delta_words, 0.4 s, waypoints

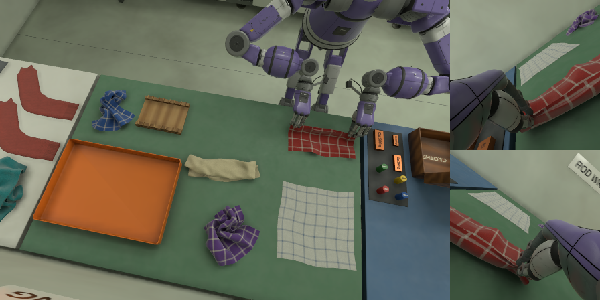R 322 925 497, -7 94 -34, -18 -35 -92, 0, tips 14 39 125, 22 51 126, 4 50 125, -12 47 122. L 537 925 455, -7 94 -34, 17 35 92, 0, tips 16 -37 125, 21 -52 126, 4 -49 126, -13 -47 121. Base. Camera 971, 2 93 38, 100 -2 0

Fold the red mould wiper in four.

R right 4 down 20 away 19 tipnear 3 tipleft 1 open 1t501510497i499493498m500498499r500500500 L right 4 down 20 away 19 tipnear 3 tipleft 1t500489497i499507497m500504498r500500500 B500500500
